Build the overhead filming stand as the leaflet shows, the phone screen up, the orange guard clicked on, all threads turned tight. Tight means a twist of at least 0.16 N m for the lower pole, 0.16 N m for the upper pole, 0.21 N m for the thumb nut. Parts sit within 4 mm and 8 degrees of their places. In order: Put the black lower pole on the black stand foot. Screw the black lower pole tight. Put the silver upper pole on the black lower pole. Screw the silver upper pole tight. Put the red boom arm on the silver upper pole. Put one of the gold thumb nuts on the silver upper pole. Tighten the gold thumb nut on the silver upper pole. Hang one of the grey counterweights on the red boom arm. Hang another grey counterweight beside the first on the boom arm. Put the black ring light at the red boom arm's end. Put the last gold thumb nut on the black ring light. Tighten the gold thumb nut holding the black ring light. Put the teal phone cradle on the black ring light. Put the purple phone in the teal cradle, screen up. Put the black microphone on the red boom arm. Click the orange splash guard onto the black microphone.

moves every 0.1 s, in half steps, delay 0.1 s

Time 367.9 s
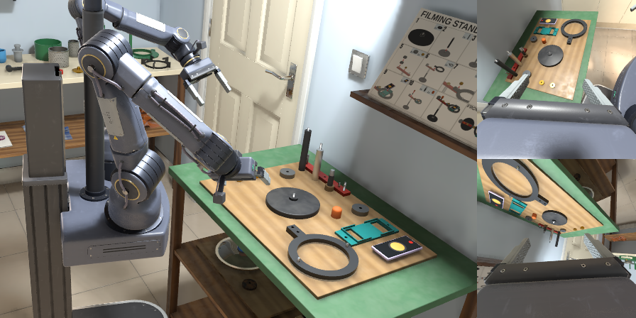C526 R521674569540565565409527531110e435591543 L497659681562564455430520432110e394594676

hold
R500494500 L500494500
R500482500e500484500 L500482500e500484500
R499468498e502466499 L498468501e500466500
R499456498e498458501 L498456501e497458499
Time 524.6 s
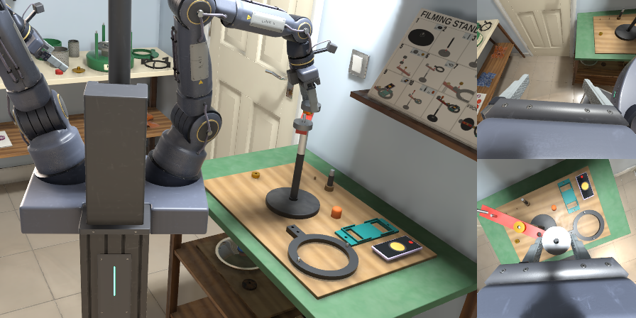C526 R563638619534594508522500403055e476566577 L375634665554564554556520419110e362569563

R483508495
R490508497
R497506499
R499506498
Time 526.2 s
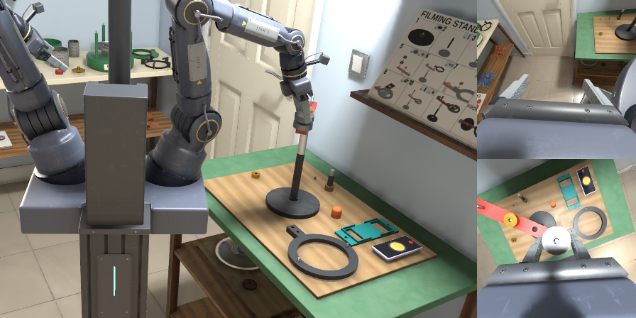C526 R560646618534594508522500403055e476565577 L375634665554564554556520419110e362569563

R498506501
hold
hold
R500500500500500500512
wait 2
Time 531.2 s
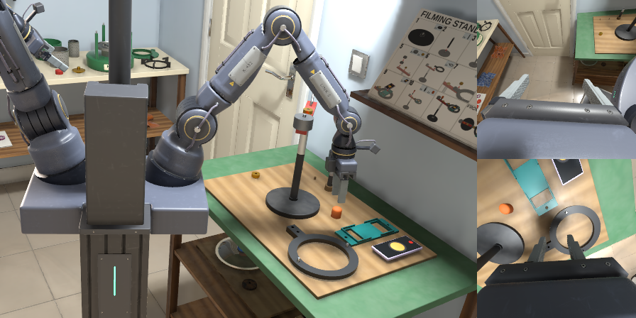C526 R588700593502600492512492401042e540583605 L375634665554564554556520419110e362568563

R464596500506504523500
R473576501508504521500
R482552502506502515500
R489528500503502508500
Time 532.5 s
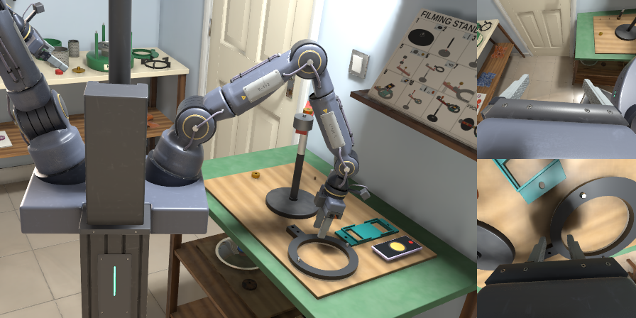C526 R580727593483598498509500400042e555600603 L375634665554564554556520419110e362569563

R494524500
R496514500
R497506499
hold
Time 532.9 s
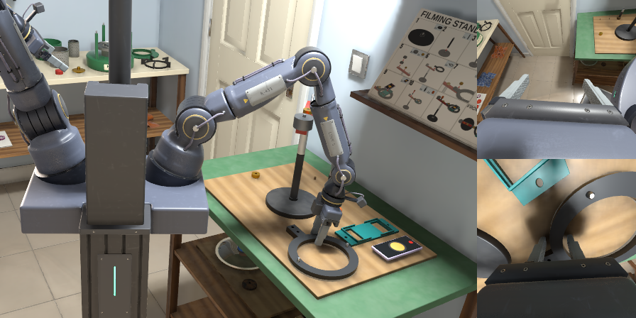C526 R579731593483598498509500400042e557603603 L375634665554564554556520419110e362568563

hold
R498498501500498500460
R498500501500498500460
R498500501500500500460
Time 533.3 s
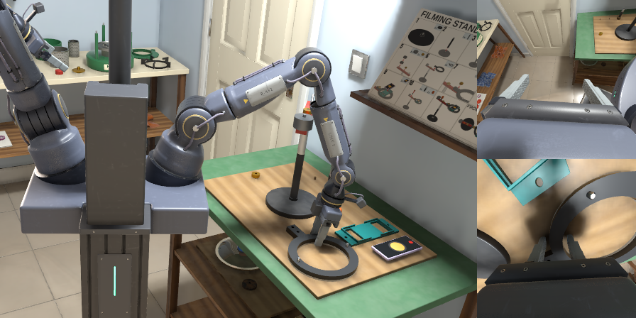C526 R579732593483598498510500401032e557603603 L375634665554564554556520419110e362568563

R500500500500500500468
hold
R499498498
R497498499
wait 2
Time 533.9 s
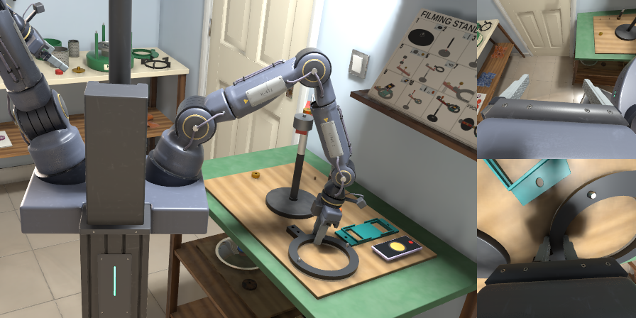C526 R579732593482598499510500401024e557603603 L375634665554564554556520419110e362569563

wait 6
R497498499
hold
hold
hold
R499478498499498498500
R501454497499494496500
R503428497495486491500
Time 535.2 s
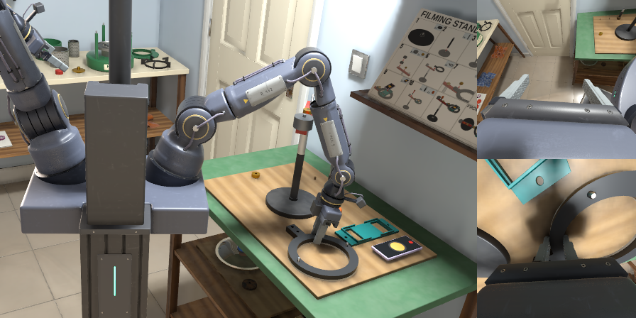C526 R579729593484599498512500401024e554599603 L375634665554564554556520419110e362568563

R507412495491480488500
R512398491491474486500
R516394490491470488500
R518394491491470488500
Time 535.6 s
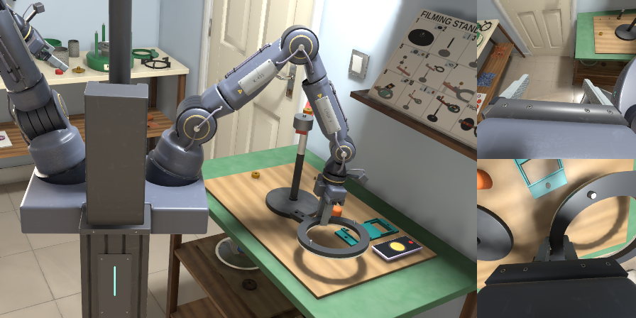C526 R581709592493599491528493404024e541584605 L375634665554564554556520419110e362569563

R522394490491470488500
R523396492492470490500
R523396494494468489500
R522396496495468491500
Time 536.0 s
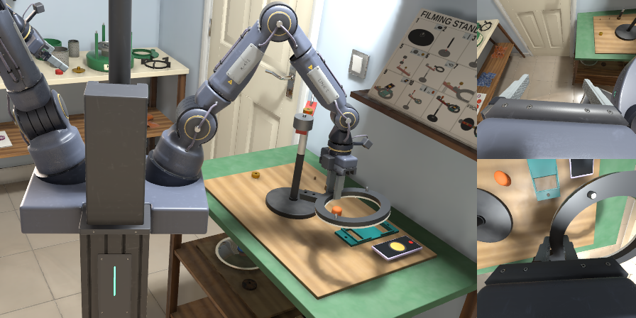C526 R586686590505599486548485414024e526573605 L375634665554564554556520419110e362569563

R518394498495468493500
R513398501497466492500
R510400505500466494500
R504400511500466496500
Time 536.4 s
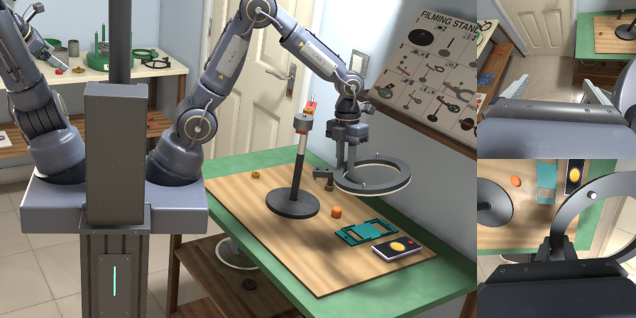C526 R590664590514598486568480430024e513567604 L375634665554564554556520419110e362569563

R496404518500466496500
R486408526500466496500
R476416532500466496500e442488498
R468422540500466496500
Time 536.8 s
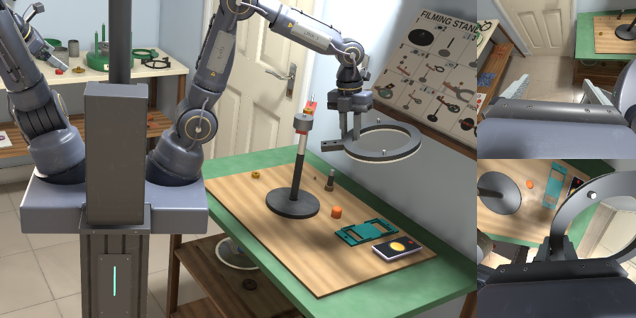C526 R588643595520598492584479449024e500564602 L375634665554564554556520419110e362569563

R459428545501466497500
R455438551501466497500
R452446556501464497500
R447454560501464497500
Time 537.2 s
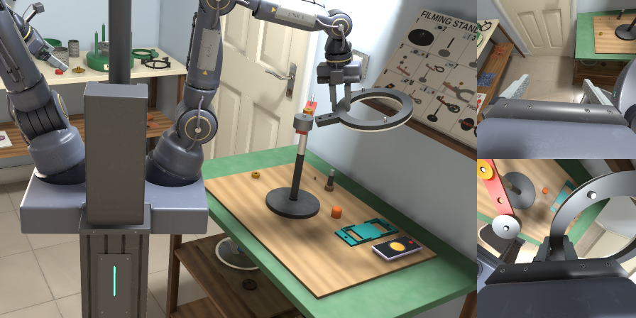C526 R579628606523597498594477473024e487562599 L375634665554564554556520419110e362569563

R446460562499466498500
R446464569499466498500e458502485
R448470572497466499500
R450476578497466499500
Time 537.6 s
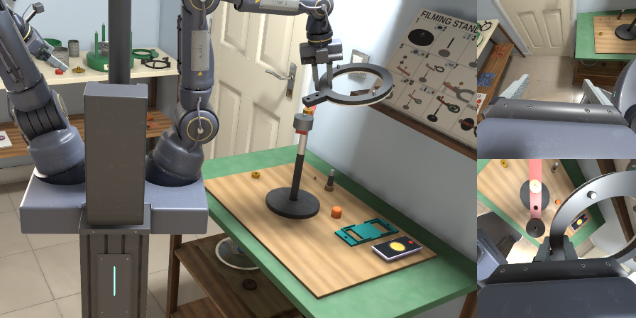C526 R567620620524597504597476499024e477562595 L375634665554564554556520419110e362569563

R452484584496464500500
R462492587494466500500e509500495
R470500592492466501500e527498503
R484510595490466502500e550496509
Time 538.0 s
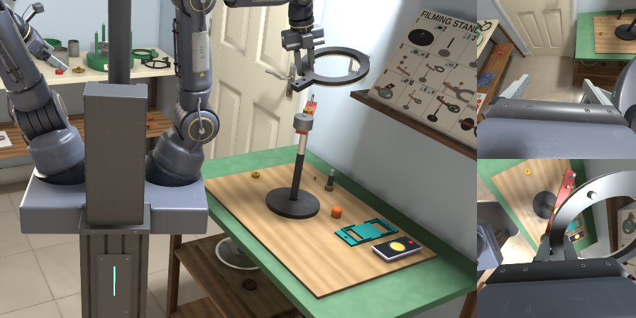C526 R557618639523597505594477526024e480562594 L375634665554564554556520419110e362569563

R497520597490466502500e575498517
R511528594489466504500e595504527
R521534590487468505500
R530542587485468506500
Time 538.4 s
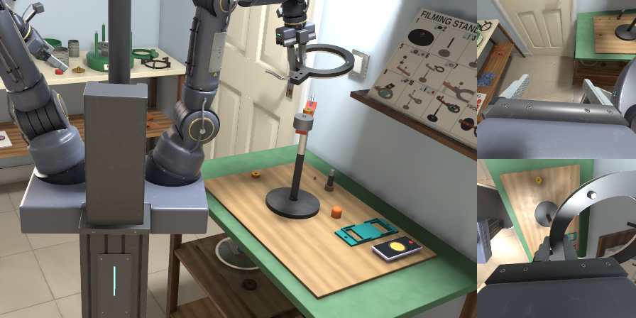C526 R557623660519598501584483552024e501564600 L375634665554564554556520419110e362569563

R536546581485468506500
R537548572485470506500
R534546558485474506500
R525542538489480504500
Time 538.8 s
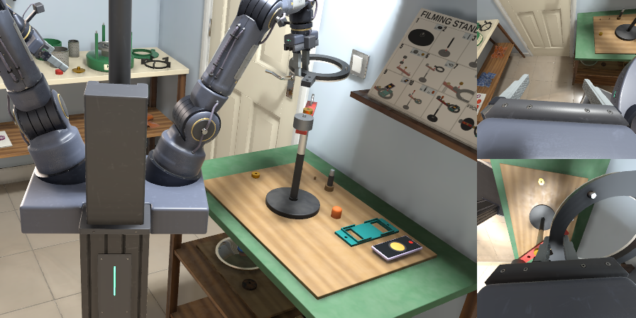C526 R564633677514599493570495571024e527574611 L375634665554564554556520419110e362569563

R514534520492486503500
R505516507
R500502500500498500500
hold
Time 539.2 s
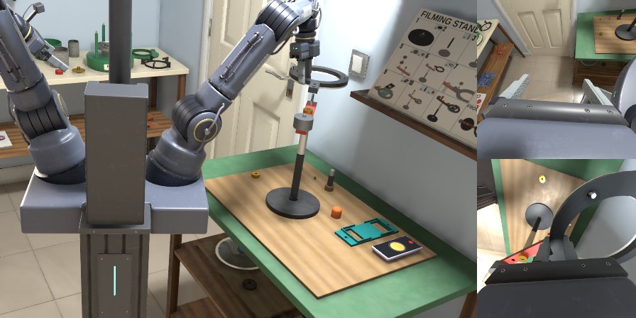C526 R567640682513598488564501577024e532578616 L375634665554564554556520419110e362569563

hold
R499498496
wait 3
R499496498501500497500
hold
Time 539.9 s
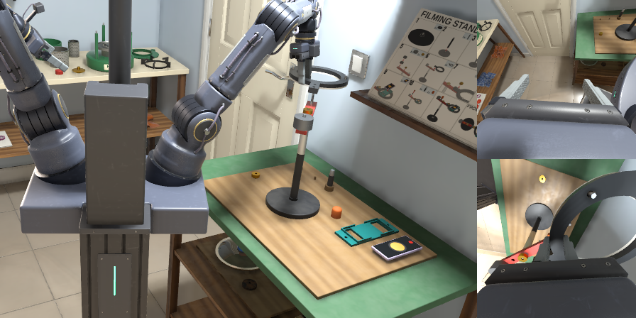C526 R567640682513598488563501577024e532578615 L375634665554564554556520419110e362569563

hold
R499502498
R499504498
R499506498
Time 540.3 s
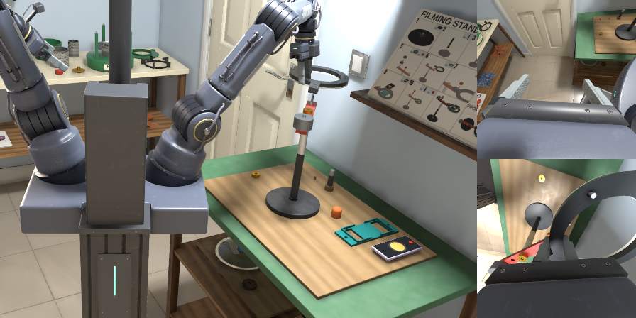C526 R567640682513598488563500577024e532578615 L375634665554564554556520419110e362569563

R499506498502498499500
R499506498
R499504498
R499504498
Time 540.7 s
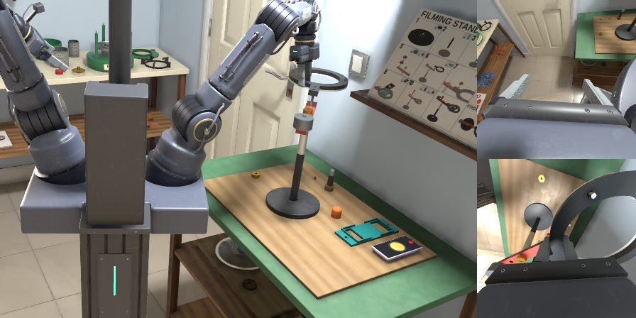C526 R568642682513598489563500578024e532578615 L375634665554564554556520419110e362569563

R499506498
R499506498
R499504498
hold
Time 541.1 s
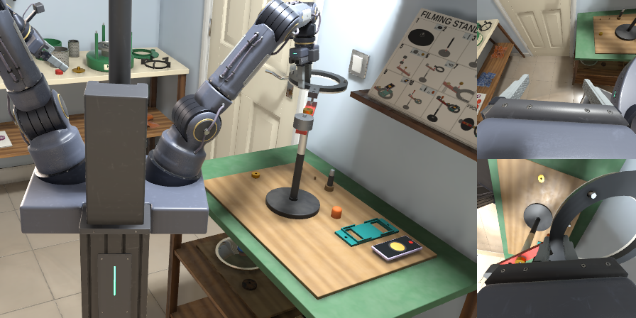C526 R568644682513598489563500578024e532579615 L375634665554564554556520419110e362569563

hold
R499498498
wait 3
R499502498
R499508498
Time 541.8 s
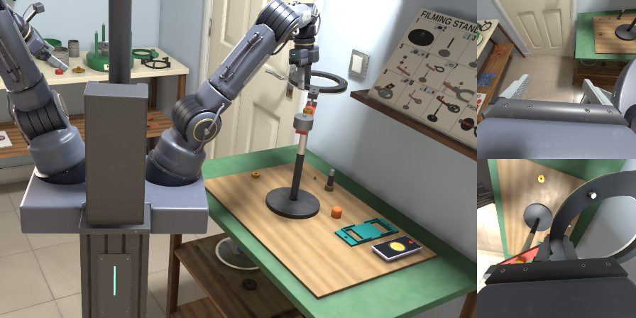C526 R568645682513598489563500578024e532579615 L375634665554564554556520419110e362569563

R499510498
R499508498
R499506498
R499508498
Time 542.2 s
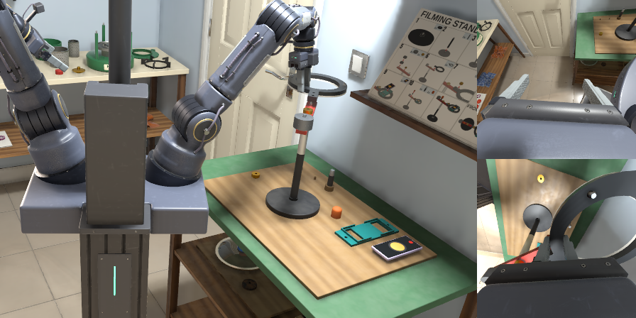C526 R568647682513598489563500578024e532579615 L375634665554564554556520419110e362569563

R499512498
R499514498
R499512498
R499508498
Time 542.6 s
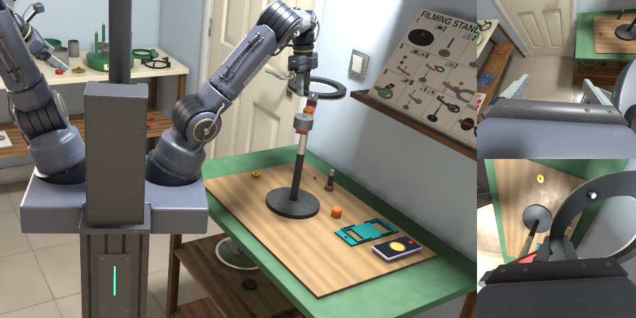C526 R568650682513598489563500578024e533579616 L375634665554564554556520419110e362569563

R499502498
hold
hold
R499498498500500500511
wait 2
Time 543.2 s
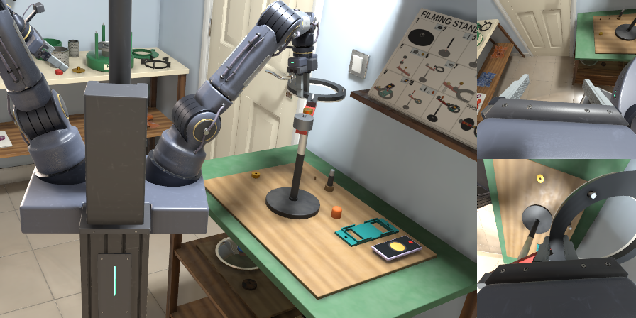C526 R568651682513598488563501578024e533580616 L375634665554564554556520419110e362569563

hold
hold
hold
hold
hold
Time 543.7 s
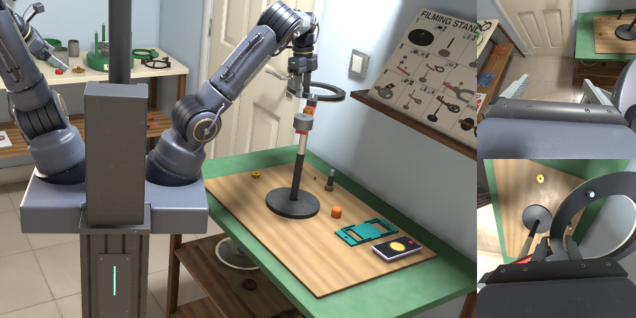C526 R568651682513598489563500578035e533580616 L375634665554564554556520419110e362569563

R496470501504500499511
R486442509508500497500
R460440530516500496500
R436458551526500495500
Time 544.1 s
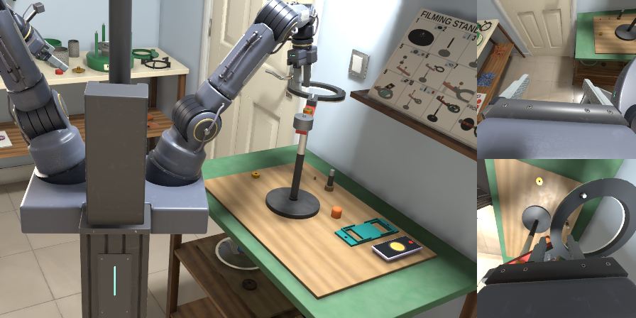C526 R564642685515599495563494578046e530577614 L375634665554564554556520419110e362569563

R420484561528498494500
R417512563525498493500e489494498
R421538557521500494500
R432560546516500498500
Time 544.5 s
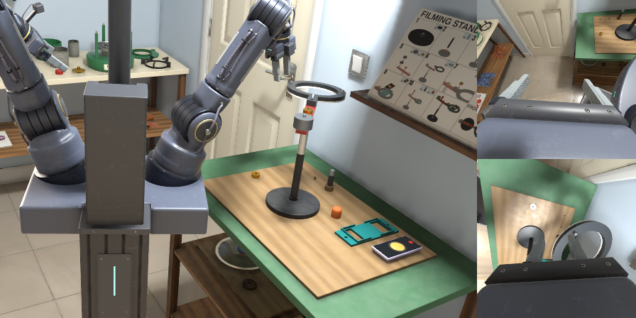C526 R546644698520597513562477575046e526575614 L375634665554564554556520419110e362569563

R444580533513500500500
R458594520507502502500
R470600505
R481602494500500504500
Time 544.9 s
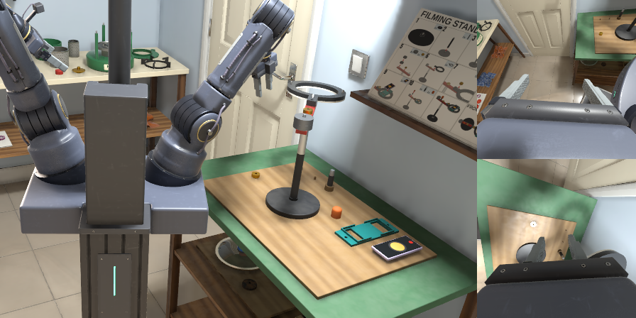C526 R536667703519596519563473573046e530579620 L375634665554564554556520419110e362569563

R489606483496500506500e534534528
R497604474494502507500e536538527
R500602466490502508500e535538525
R505598462489500510500
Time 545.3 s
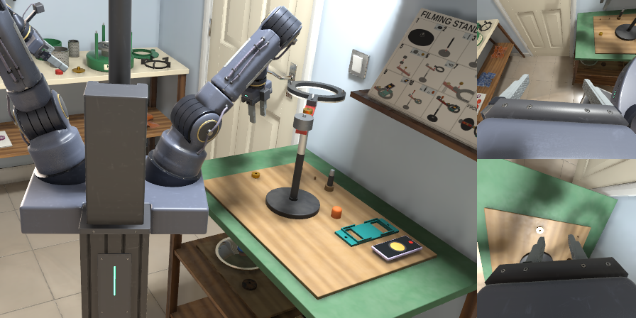C526 R535687699515598514564480574046e537586626 L375634665554564554556520419110e362569563

R508602457490500512500
R508596459490502512500
R507592461490502512500
R507586466489500510500e538558516
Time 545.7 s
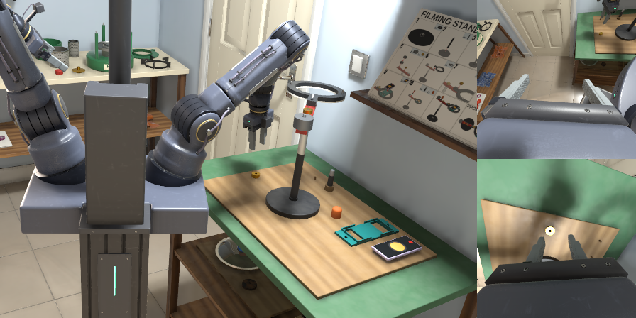C526 R537709690505600505566493575046e545597631 L375634665554564554556520419110e362569563

R506572475491500510500
R503550486494502507500
R501526491
R499506496500500500500
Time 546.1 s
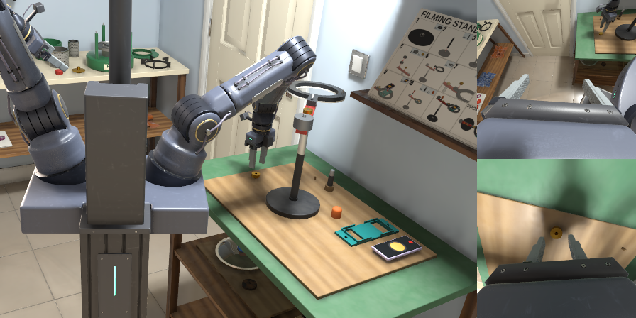C526 R538722687500600500567500574046e550606634 L375634665554564554556520419110e362569563

hold
hold
R500514500
R500532500501500502500
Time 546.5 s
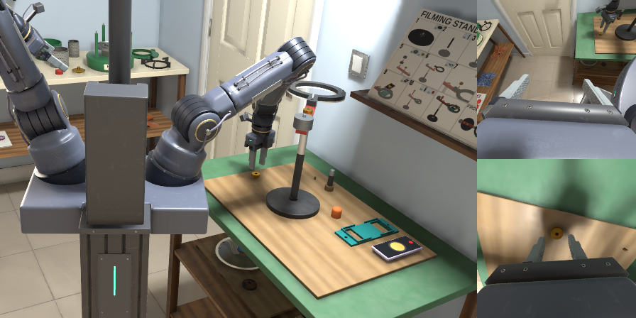C526 R538723687500600500567500574046e550607635 L375634665554564554556520419110e362569563

R499538498
R499534498
R500524500
R499514498
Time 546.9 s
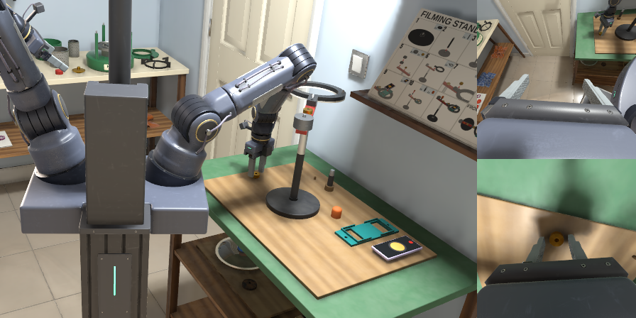C526 R538730687499600500567500574046e552612637 L375634665554564554556520419110e362569563

hold
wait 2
R499498498500500500460
R499500498500500500460
R500500500500500500460
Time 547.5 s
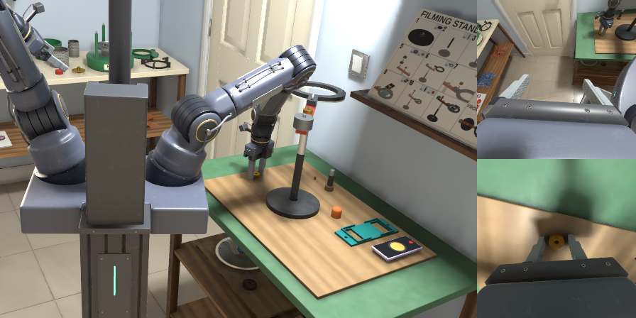C526 R538731687499600500567500574046e552613638 L375634665554564554556520419110e362569563

hold
R497498499502500499468
hold
R499498498500500500500
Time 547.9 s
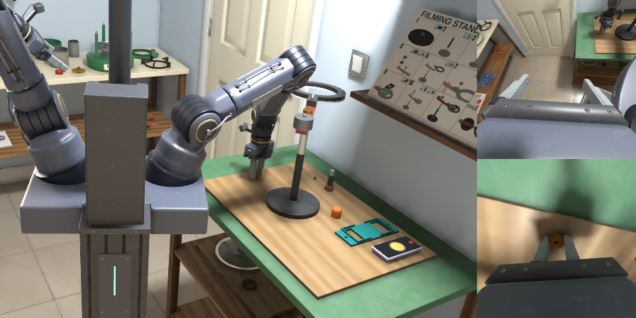C526 R538731687500600501567500574028e552613638 L375634665554564554556520419110e362569563

hold
hold
hold
hold
R499478498501500497500
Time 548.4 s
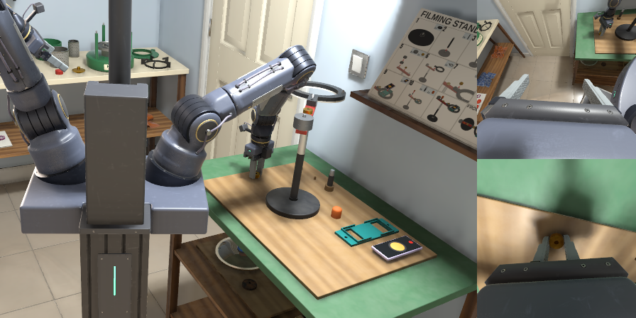C526 R538731687500600500567500574028e552613638 L375634665554564554556520419110e362569563

R500456500503500497500
R500430504506500493500e485450476
R501414508508500488500e476436470
R502402512510500488500
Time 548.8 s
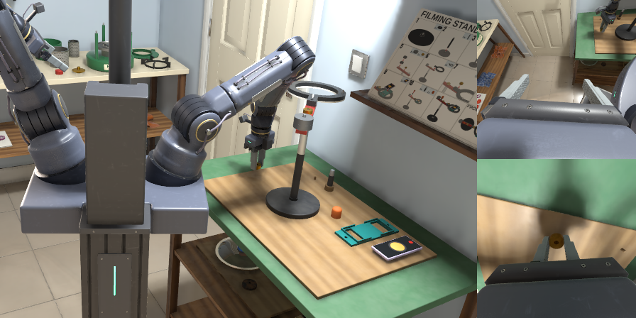C526 R538718688505600505567493574028e548602633 L375634665554564554556520419110e362568563

R502396516510500488500
R501396519508500488500
R501398519507500489500
R500396517505500490500
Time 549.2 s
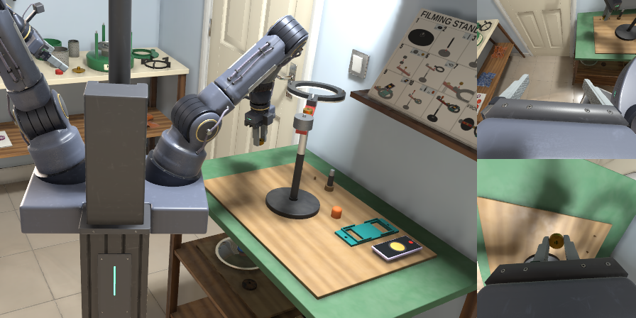C526 R539695692514598511566482573028e539588626 L375634665554564554556520419110e362568563

R501396515504500492500
R503394509500500496500e470464464
R503396503499502498500
R507396495
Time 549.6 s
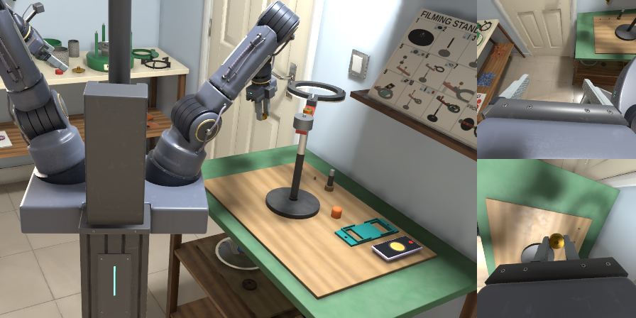C526 R539672695518598513565479573028e531579618 L375634665554564554556520419110e362569563

R512396485498500501500
R520404473495500504500
R529410464493500505500
R544420456494500507500
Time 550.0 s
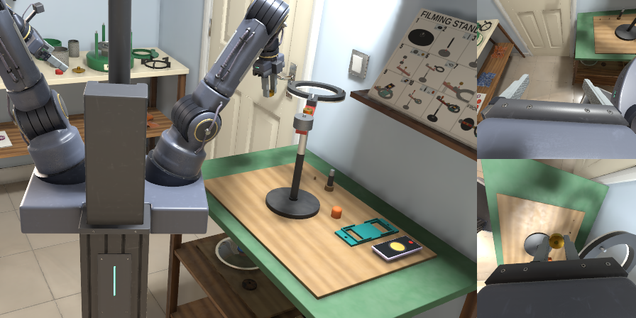C526 R545649689515598509566483574028e522572610 L375634665554564554556520419110e362569563

R557432451493500509500
R569444451492500512500
R578458450492500514500
R578474452494500513500
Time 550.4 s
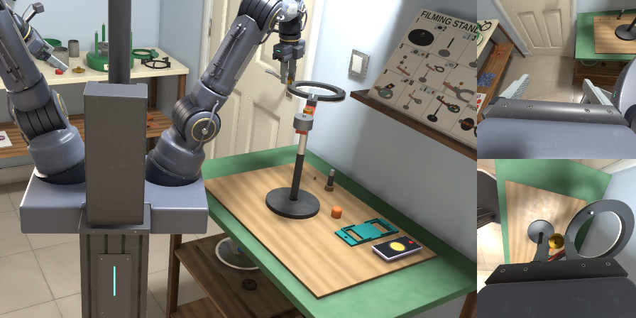C526 R558638680507600504567492574028e520570607 L375634665554564554556520419110e362569563

R570490457495500510500
R552506468495500508500
R533518479496502506500
R514514491
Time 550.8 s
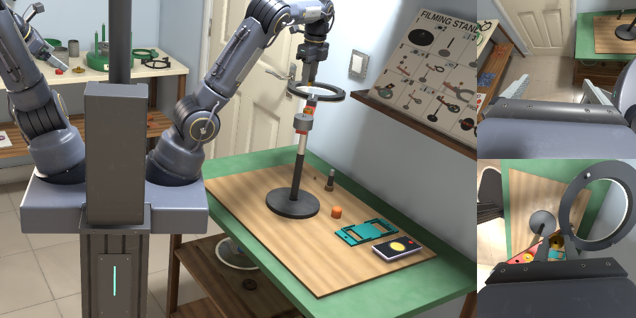C526 R570639673500600501567500574028e526573608 L375634665554564554556520419110e362569563

R503504497500500500500
hold
hold
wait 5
R504500492
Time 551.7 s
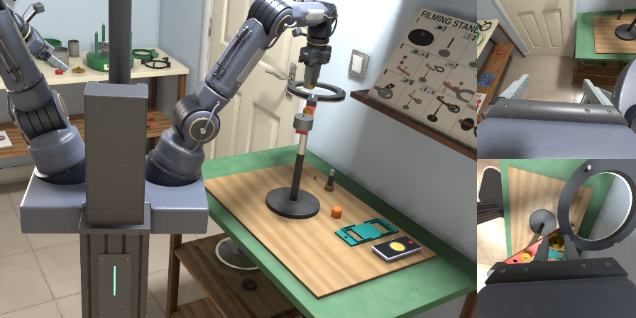C526 R571640673500600500567500574028e526574609 L375634665554564554556520419110e362569563

R510504486
R513506483
R513504484498500501500
R507504491e509506495
